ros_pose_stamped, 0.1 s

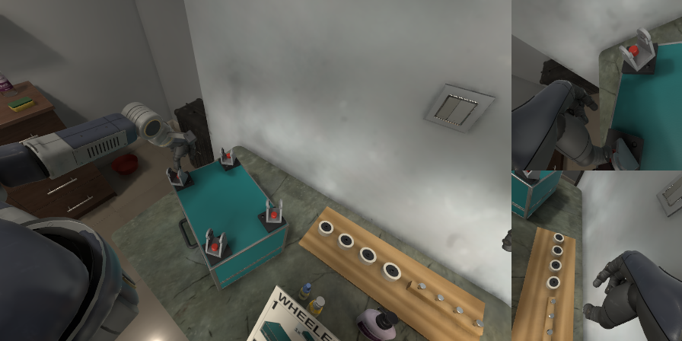R 430 -372 339, 1 0 -100, 71 70 1, 17, tips 15 25 125, 15 69 126, 6 43 75, -10 40 66, -22 39 60. L 505 422 225, -12 1 -99, -99 -8 12, 40, tips 11 -8 124, 15 -82 126, 6 -43 74, -10 -40 66, -21 -39 59. Base. Camera 103 24 747, 63 25 -73, 36 -93 0
right_pose: {position: {x: 0.4295, y: -0.3719, z: 0.3394}, orientation: {x: 0.385, y: 0.923, z: 0.003, w: 0.001}}
right_gripper: {position: 0.0166}
right_thumb: {thumb_x: 0.0149, thumb_y: 0.0246, thumb_z: 0.1245}
right_index: {index_x: 0.0153, index_y: 0.0691, index_z: 0.1257}
right_middle: {middle_x: 0.0061, middle_y: 0.0433, middle_z: 0.0747}
right_ring: {ring_x: -0.0099, ring_y: 0.0403, ring_z: 0.0663}
right_little: {little_x: -0.0216, little_y: 0.0391, little_z: 0.0599}
left_pose: {position: {x: 0.5053, y: 0.4222, z: 0.2254}, orientation: {x: 0.734, y: -0.676, z: -0.049, w: 0.035}}
left_gripper: {position: 0.0401}
left_thumb: {thumb_x: 0.0111, thumb_y: -0.0077, thumb_z: 0.1236}
left_index: {index_x: 0.0147, index_y: -0.0823, index_z: 0.1255}
left_middle: {middle_x: 0.0058, middle_y: -0.0434, middle_z: 0.0743}
left_ring: {ring_x: -0.0103, ring_y: -0.0401, ring_z: 0.0657}
left_little: {little_x: -0.0211, little_y: -0.0387, little_z: 0.0595}
base: {forward: 0.0000, left: 0.0000, turn_left: 0.000}

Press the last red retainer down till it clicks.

right_pose: {position: {x: 0.4310, y: -0.3699, z: 0.3400}, orientation: {x: 0.385, y: 0.923, z: 0.002, w: 0.001}}
right_gripper: {position: 0.0168}
right_thumb: {thumb_x: 0.0154, thumb_y: 0.0247, thumb_z: 0.1243}
right_index: {index_x: 0.0150, index_y: 0.0695, index_z: 0.1257}
right_middle: {middle_x: 0.0060, middle_y: 0.0432, middle_z: 0.0749}
right_ring: {ring_x: -0.0100, ring_y: 0.0410, ring_z: 0.0662}
right_little: {little_x: -0.0211, little_y: 0.0389, little_z: 0.0604}
left_pose: {position: {x: 0.5016, y: 0.4242, z: 0.2060}, orientation: {x: 0.735, y: -0.676, z: -0.042, w: 0.029}}
left_gripper: {position: 0.0247}
left_thumb: {thumb_x: 0.0165, thumb_y: -0.0136, thumb_z: 0.1253}
left_index: {index_x: 0.0145, index_y: -0.0820, index_z: 0.1252}
left_middle: {middle_x: 0.0058, middle_y: -0.0435, middle_z: 0.0738}
left_ring: {ring_x: -0.0104, ring_y: -0.0404, ring_z: 0.0657}
left_little: {little_x: -0.0206, little_y: -0.0386, little_z: 0.0595}
